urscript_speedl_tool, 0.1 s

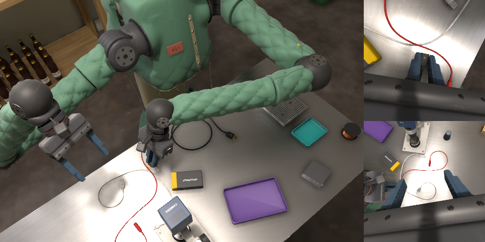R -282 676 329, 45 81 -38, -54 -10 -84, 76. L -178 915 445, -26 92 -28, -73 0 68, 15. Camera 931, -7 83 55, 100 9 0

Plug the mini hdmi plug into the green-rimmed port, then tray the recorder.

speedl(in_tool([0.000, 0.000, 0.000, 0.00, 0.00, 0.00]), a=5) # right
rq_move(79) # right
speedl(in_tool([0.021, -0.010, -0.056, 0.00, 0.00, 0.00]), a=5) # left
rq_move(255) # left
